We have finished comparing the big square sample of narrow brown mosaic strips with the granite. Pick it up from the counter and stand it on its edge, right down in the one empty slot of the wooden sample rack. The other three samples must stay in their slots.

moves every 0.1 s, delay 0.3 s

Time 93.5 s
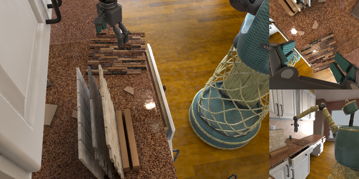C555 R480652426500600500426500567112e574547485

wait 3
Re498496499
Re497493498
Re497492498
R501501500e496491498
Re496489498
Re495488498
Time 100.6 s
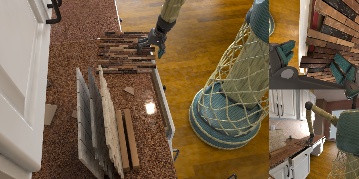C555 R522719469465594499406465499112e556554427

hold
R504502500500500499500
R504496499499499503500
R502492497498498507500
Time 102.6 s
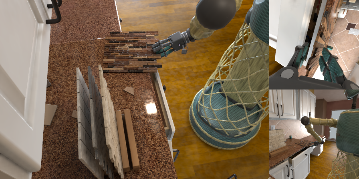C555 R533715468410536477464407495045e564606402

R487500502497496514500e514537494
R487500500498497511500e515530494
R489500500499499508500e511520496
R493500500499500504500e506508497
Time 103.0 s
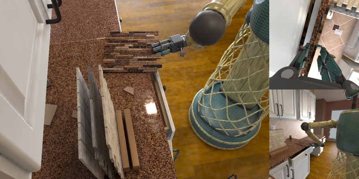C555 R530715469405512470488401498033e564624402

hold
hold
hold
R500499500500500500467
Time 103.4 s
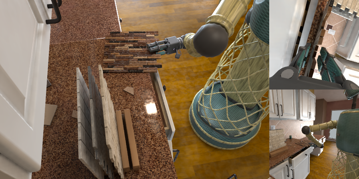C555 R525715469406500467500400500033e569633401

hold
hold
R501500500
hold
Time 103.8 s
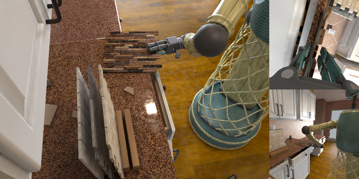C555 R525715469405500467500400500032e569633401

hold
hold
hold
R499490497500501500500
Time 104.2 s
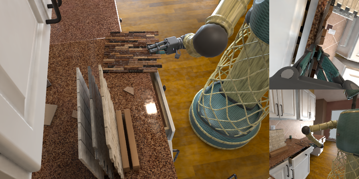C555 R525715469405500467499400500007e569633401

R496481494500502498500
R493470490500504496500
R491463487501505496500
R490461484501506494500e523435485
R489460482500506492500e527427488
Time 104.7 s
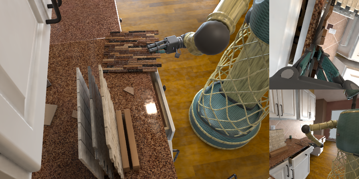C555 R524712468405503469496400501009e569627399

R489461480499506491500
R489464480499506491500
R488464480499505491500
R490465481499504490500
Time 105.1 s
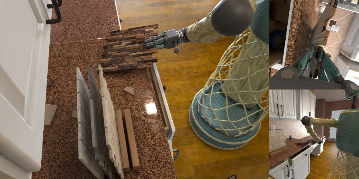C555 R520696462404514477485401502014e577599394

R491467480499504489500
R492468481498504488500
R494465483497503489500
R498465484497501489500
